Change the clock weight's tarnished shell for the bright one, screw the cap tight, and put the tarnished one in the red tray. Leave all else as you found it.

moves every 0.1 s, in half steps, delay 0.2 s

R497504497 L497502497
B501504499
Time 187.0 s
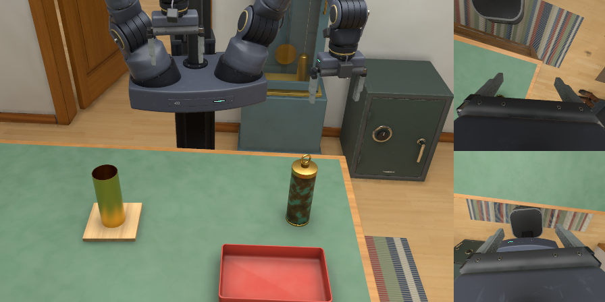C536 R471629521500600500401500486110e413557571 L574651512500600500599500514110e561564581

B505514495
R500502497 B510528490
B514541485
B517551482
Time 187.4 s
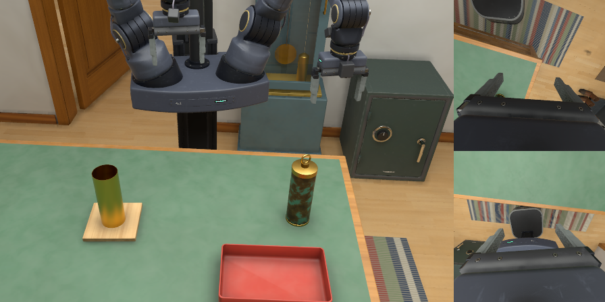C536 R473629521500600500401500487110e415557571 L576651510500600500599500513110e563564580

B520558479
B521559478
B521559478
B518554481
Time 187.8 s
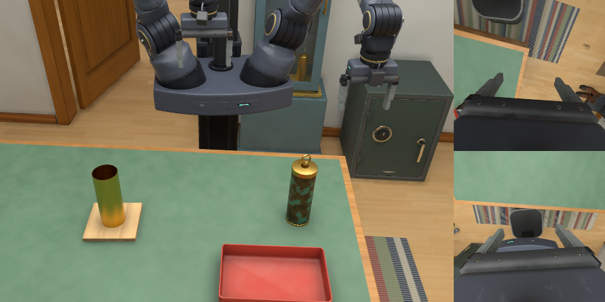C536 R493629515500600500400500493110e439557569 L595651499500600500600500507110e587564569

B515545484
B512534487
B508519492
hold
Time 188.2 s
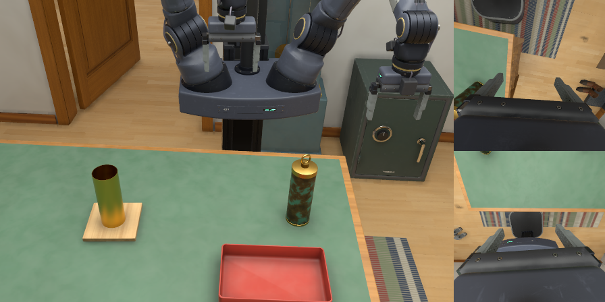C536 R507630511500600500400500498110e453557568 L608651490500600500600500502110e602564562

hold
hold
hold
hold
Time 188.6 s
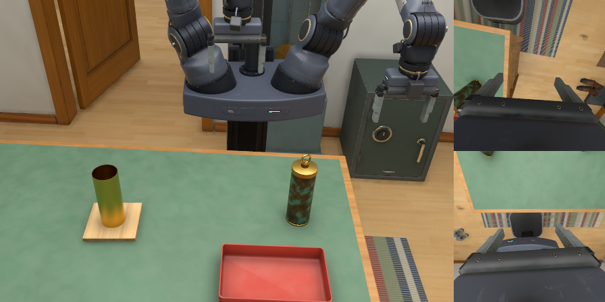C536 R509630510500600500400500499110e458557568 L610651488500600500600500501110e606564560

hold
hold
R500508494494496500480 L489500496500504500462
R506518482489492499500 L478500490500512500500
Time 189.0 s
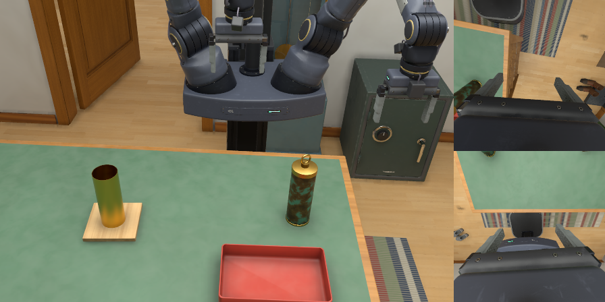C536 R509630510500600500400500499110e458557567 L610651488500600500600500501110e607564560

R511532467482486497500 L461498478500522500500
R515542456473480496500 L446496467500530500500
R517546449469478495500 L435496461500534500500
R520546446469476495500 L431496459499538498500
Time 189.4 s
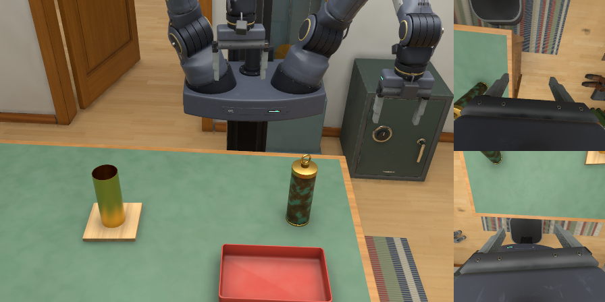C536 R511634505501600491400500491097e459557566 L605651485500600500600500491079e606564558

R521546445468476493500 L431496459499538498500
R521546445468476493500 L431496459500538500500
R521546448468478490500 L434496459500538500500
R521546448470478489500 L434496459500538500500
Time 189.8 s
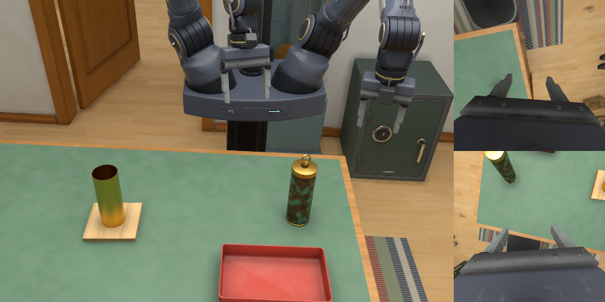C536 R516643494508595470403500474090e460557563 L592650476500600500594500465072e603567550

R523544447470476486500 L431496459500538500500
R523544447470476486500 L432496460500538500500
R523544449470476486500 L432496460500538500500
R527542451471476485500 L434496462498536501500
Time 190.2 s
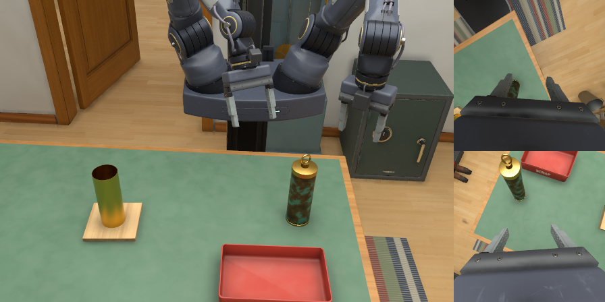C536 R521652482521586453409500459090e463559558 L578649467500600500581500441072e598570541

R526544454474476482500 L432494460498536501500
R526544454473476481500e596514468 L432494460499538498500
R525542452473476481500e596526458 L432496460499538498500
R523538449473478481500e573540443 L432496460500538500500
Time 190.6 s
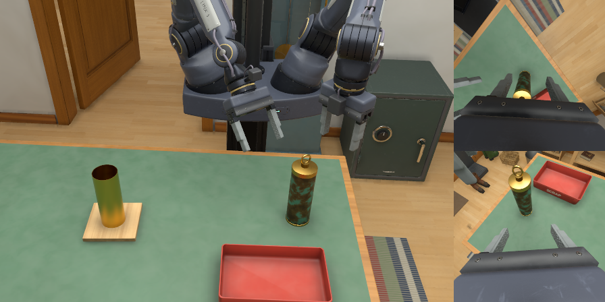C536 R526661472539573444417501444090e472561550 L564647459500600500562500421072e592576532

R522538452475478480500 L434496462500536500500
R521538456476480478500 L439496465500532500500
R517530464483482483500 L452498475498524501500
R512520477488488489500 L469500485498518501500
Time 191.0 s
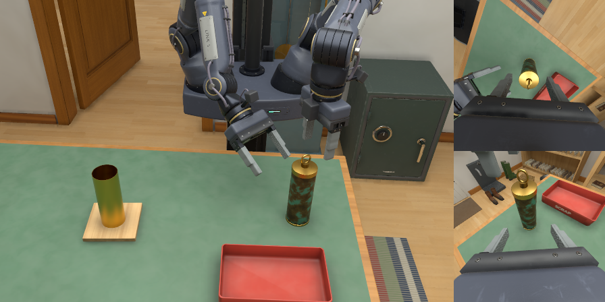C536 R532669462557556440427500431090e488569539 L551646450500600501539501408072e582583523

R505508490492494494500 L485500495
R502504499497498497500
hold
hold
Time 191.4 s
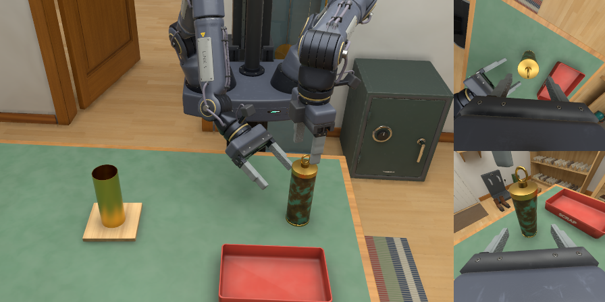C536 R534673458565547441433500426090e489577529 L545646447499600500529500404072e577588519

R497502503
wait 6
R497502503 L497500503
hold
hold
hold
R504504499500500500485 L498504504499514498495
R513506494 L498506504499528498500
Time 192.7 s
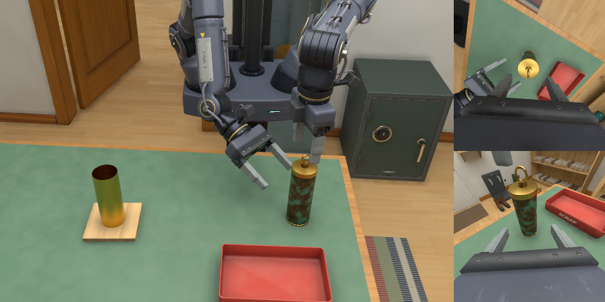C536 R534673458565547441433500426090e489577529 L545646447499600500529500404072e576588519

R527512485 L498508504500538500500
R537520476 L500510503500538500500
R544526468 L500510503500538500500
R544528465 L500508503500538500500
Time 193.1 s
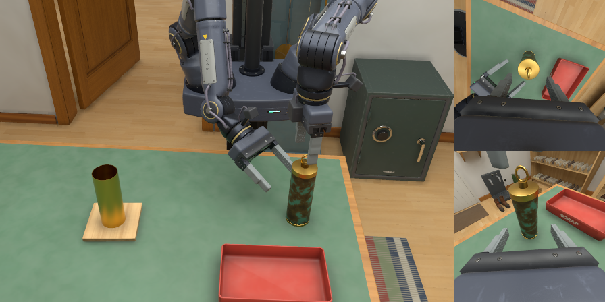C536 R537674456565547441433500426085e491579528 L545647447500600500513500401072e577588519

R534524472 L498508504500538500500
R524516479e523522491 L498508504500538500500
R514512486 L498508504500538500500
R511508491 L498508504499538498500
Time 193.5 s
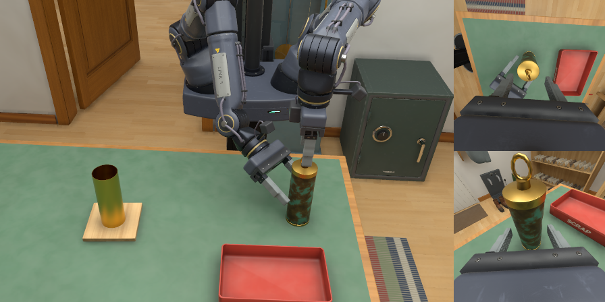C536 R546679449566547441433500426075e496586523 L546649448500600500486500401067e578589519

R505506496 L498510504499538498500
L498508504500538500500
L500508503500538500500
L500508503500540500500
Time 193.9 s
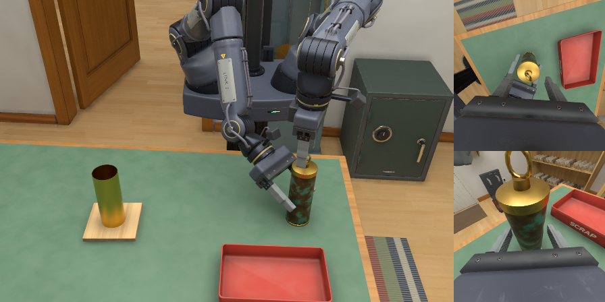C536 R548681446565547441433500426075e499588522 L546650448500600500459500409067e580589519

L497508503500538500500
L497508503500538500500
L498508504500538500500
L500508503500538500500
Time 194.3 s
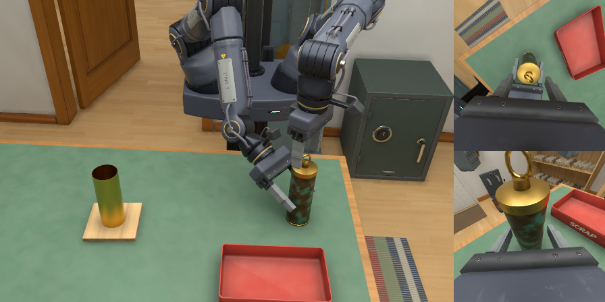C536 R548681446565547441433500426075e499588522 L546652448500600500436500424067e581590518

L498508501500538500500
L497508503500538500500
L498508504499538498500
L498508504499538498500
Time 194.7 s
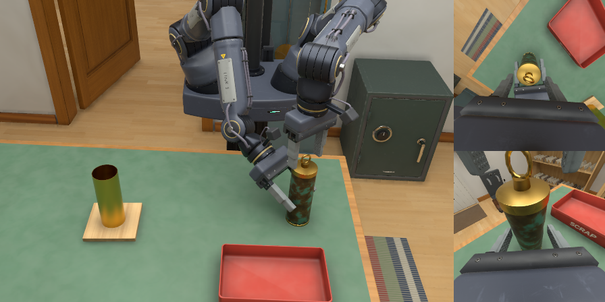C536 R548681446565547441433500426075e499588522 L546653448500600500417500444067e582591517

L498508501500538500500
L498508501500538500500
L498508501500538500500
L497508503500538500500
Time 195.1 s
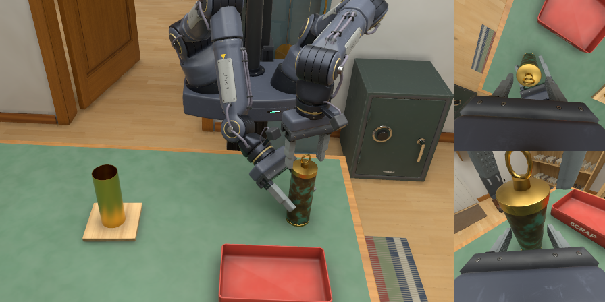C536 R548681446565547441433500426075e499588522 L546655448500600500405500469067e583592517

L498510504500538500500
L500510503500538500500
L498508501500538500500
L497508503500538500500
